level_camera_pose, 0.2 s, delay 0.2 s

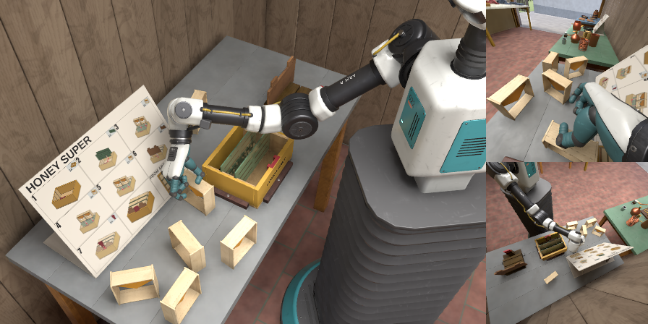R -137 1043 788, 40 88 -28, -57 0 -82, 28, tips 16 17 107, 16 77 107, 6 43 74, -10 40 66, -21 39 59. Base. Camera 1163, 0 76 65, 100 0 0
R466761447540588472443500418028t500500500i500500500m500500500r500500500l500500500 B500500500

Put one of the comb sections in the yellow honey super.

R467761459538588469437500422028
